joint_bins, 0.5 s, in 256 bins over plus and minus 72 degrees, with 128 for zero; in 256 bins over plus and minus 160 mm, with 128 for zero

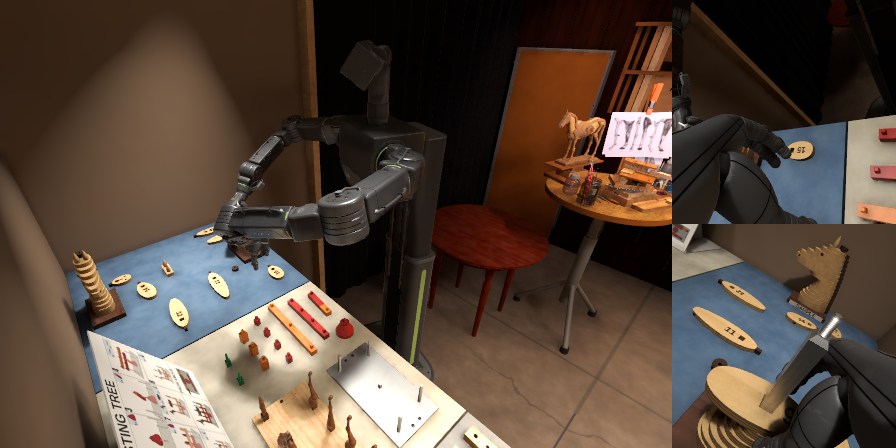R joints 71 70 -94 109 68 -30 33, 499 -241 127, -5 24 -97, 95 32 3, 49, tips 12 8 105, 20 70 105, 6 70 105, -8 34 55, -18 33 49. L joints 93 42 -106 89 131 -69 -85, 476 128 202, -1 0 -100, 50 87 0, 55, tips 13 -5 104, 20 -73 105, 5 -73 105, -8 -34 55, -18 -33 50. Torso joints 830. Base. Camera 546 962 789, -29 -81 -51, -94 35 -2

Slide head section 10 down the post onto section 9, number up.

134 133 132 124 140 119 125 175 128 125 128 128 130 128 128 131 128 128 128 128 128 128 128 128 128 128 128 128 128 128 177 128 128 128 128 128 128 128 128 128 128 128 128 128 128 128 128 128 128 128
